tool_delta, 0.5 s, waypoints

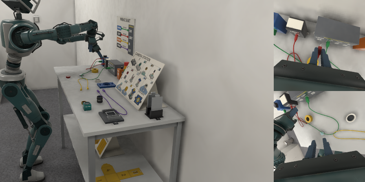R -346 335 1938, -16 90 40, 36 43 -83, 24. L -287 439 2153, 47 86 20, 39 0 -92, 12. Base. Camera 572, 1 32 95, 100 -4 0

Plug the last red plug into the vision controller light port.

R500500500 L489498541500500499488
